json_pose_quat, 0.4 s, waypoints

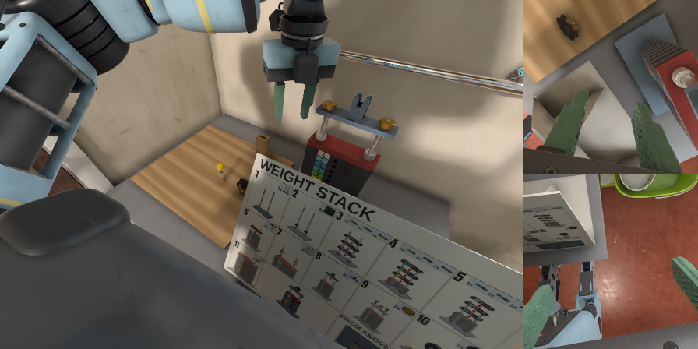R 280 -292 368, -1 0 -100, 0 -100 0, 110. L 517 144 303, 1 1 -100, 60 -80 -1, 42. Base. Head 27 48. Camera 173 36 515, 60 30 -74, 45 -89 0
{"right": {"position": [0.280, -0.292, 0.368], "rotation": [0.002, -1.000, 0.000, 0.003], "gripper": 0.110}, "left": {"position": [0.517, 0.144, 0.303], "rotation": [0.005, -0.950, -0.313, -0.005], "gripper": 0.042}, "base": [0.000, 0.000, 0.000], "head": [0.471, 0.838]}

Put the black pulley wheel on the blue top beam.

{"left": {"position": [0.496, 0.212, 0.216], "rotation": [0.004, -0.833, -0.554, -0.002]}, "head": [0.470, 0.837]}
